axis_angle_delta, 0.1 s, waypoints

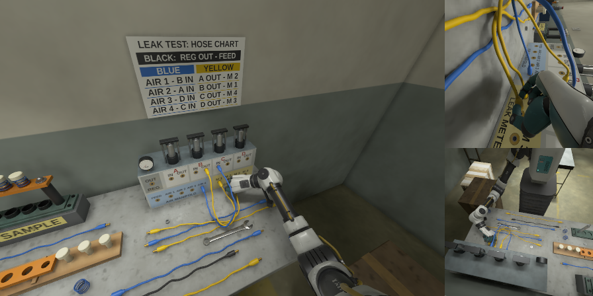R 586 -294 886, 76 5 -65, -2 100 5, 4, tips 19 34 107, 18 59 109, 7 45 62, -10 43 56, -22 42 50. Base. Head -22 33. Camera 84 -38 1498, 76 -31 -56, -38 -93 1

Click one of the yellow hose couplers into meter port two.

position: 0.4 0.0 -0.2; rotation: -0.61 0.31 -0.73 0.2; gripper: 0.0; thumb: 0.0 1.7 -1.0; index: 0.3 -1.8 -1.2; middle: 0.0 0.0 -0.2; ring: -0.1 0.1 -0.2; little: 0.0 0.1 -0.1
base: 0.0 -0.1 0.0
head: -0.2 0.8
